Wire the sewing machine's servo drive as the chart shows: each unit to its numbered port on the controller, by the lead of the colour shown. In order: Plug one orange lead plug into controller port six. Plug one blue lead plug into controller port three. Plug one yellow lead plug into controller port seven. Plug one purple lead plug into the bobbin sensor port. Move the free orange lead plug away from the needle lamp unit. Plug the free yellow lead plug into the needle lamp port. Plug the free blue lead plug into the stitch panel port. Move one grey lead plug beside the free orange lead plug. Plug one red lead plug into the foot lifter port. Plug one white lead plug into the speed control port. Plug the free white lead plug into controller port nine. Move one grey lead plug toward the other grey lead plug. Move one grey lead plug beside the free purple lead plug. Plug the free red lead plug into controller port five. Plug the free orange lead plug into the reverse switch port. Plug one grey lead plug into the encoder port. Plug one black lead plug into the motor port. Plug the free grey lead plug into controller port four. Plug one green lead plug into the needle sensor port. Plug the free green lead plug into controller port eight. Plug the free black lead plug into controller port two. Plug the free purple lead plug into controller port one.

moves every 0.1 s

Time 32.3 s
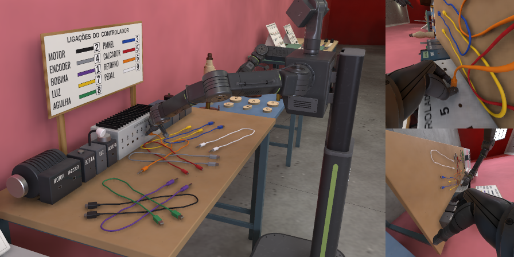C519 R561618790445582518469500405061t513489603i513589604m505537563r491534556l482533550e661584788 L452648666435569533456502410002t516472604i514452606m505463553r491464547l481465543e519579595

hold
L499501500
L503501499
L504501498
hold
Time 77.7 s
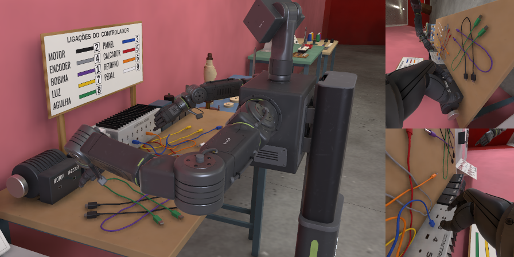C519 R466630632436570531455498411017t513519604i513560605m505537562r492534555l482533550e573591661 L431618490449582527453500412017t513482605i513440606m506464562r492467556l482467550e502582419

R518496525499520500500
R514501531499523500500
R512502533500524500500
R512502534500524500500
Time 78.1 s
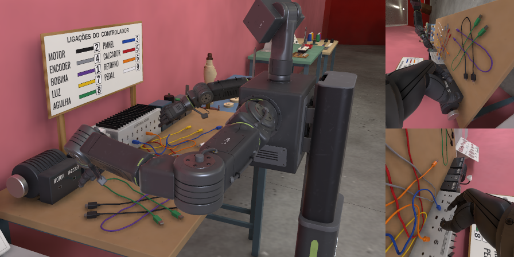C519 R471630643445571545434497425017t513519604i513560605m505537562r492534555l482533550e579589661 L431618490449582527453500412017t513482605i513440606m506464562r492467556l482467550e502582419

R511502534500525500500
R511502534500525500500
R511503534501525500500
R511503534501525500500
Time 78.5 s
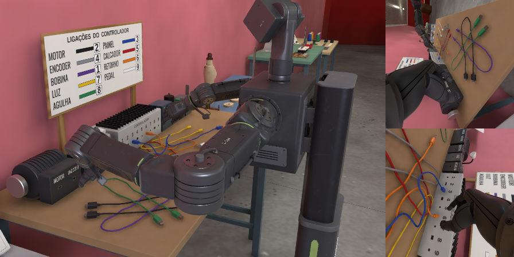C519 R475631654460571558416497446017t513519604i513560605m505537562r492534555l482533550e582590661 L431618490449582527453500412017t513482605i513440606m506464562r492467556l482467550e502582419

R511502534501525500500
R511503534500525500500
R511503535500525500500
R510503535500524500500e494502500
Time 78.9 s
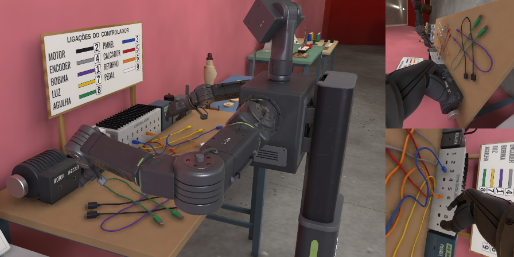C519 R478632666478571567404497471017t513519604i513560605m505537562r492534555l482533550e582591661 L431618490449582527453500412017t513482605i513440606m506464562r492467556l482467550e502582419

R510503535501524500500e492502500
R510503535501524500500
R511504535500525500500
R511503535500525500500
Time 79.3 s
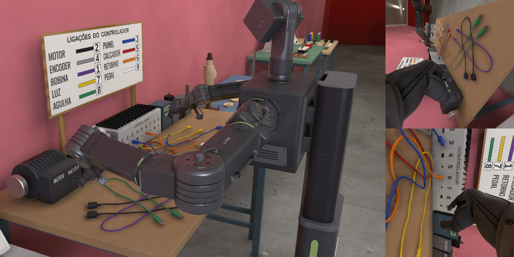C519 R482633678497571570400497499017t513519604i513560605m505537562r492534555l482533550e580592661 L431618490449582527453500412017t513482605i513440606m506464562r492467556l482467550e502582419

R511503535500525499500
R510503535500525499500
R510503535500525499500
R510504535500524499500
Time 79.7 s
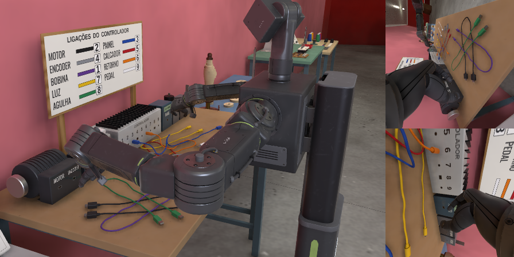C519 R486634690517571568404497527017t513519604i513560605m505537562r492534555l482533550e576594660 L431618490449582527453500412017t513482605i513440606m506464562r492467556l482467550e502582419

R511505536500524499500
R511507537500524499500
R512514539500522500500
R513524542500520500500
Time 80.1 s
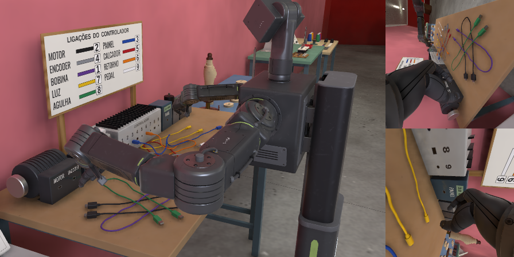C519 R490638702534571561414498551017t513519604i513560605m505537562r492534555l482533550e570597660 L431618490449582527453500412017t513482605i513440606m506464562r492467556l482467550e502582419

R513529539500516500500e482510496
R510527532500512499500e484508496
R508519522501507499500
R505511512501504500500
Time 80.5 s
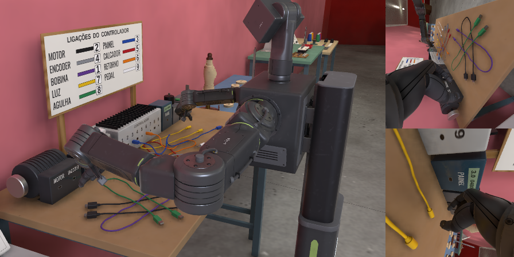C519 R493645712542571556421498562017t513519604i513560605m505537562r492534555l482533550e565600658 L431618490449582527453500412017t513482605i513440606m506464562r492467556l482467550e502583419

R503506506
hold
hold
hold
hold
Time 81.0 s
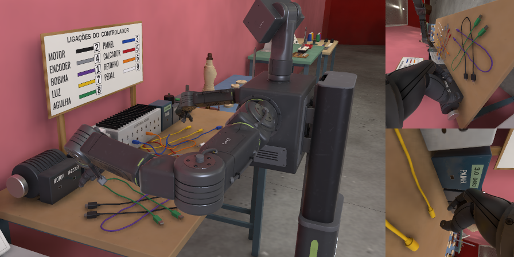C519 R493647714543571556422497563017t513519604i513560605m505537562r492534555l482533550e565600658 L431618490449582527453500412017t513482605i513440606m506464562r492467556l482467550e502583419

R501510501
R502520503499499499500
R503528504499498499500
R503529504
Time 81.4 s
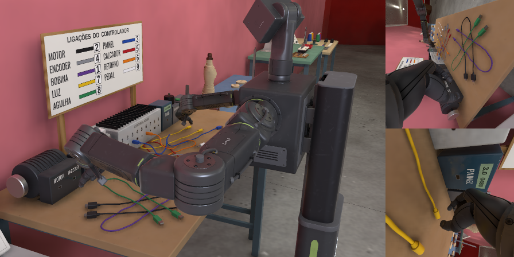C519 R493651714543571556422498563017t513519604i513560605m505537562r492534555l482533550e564602657 L431618490449582527453500412017t513482605i513440606m506464562r492467556l482467550e502583419

R502522502500498500500
R501512501
hold
hold
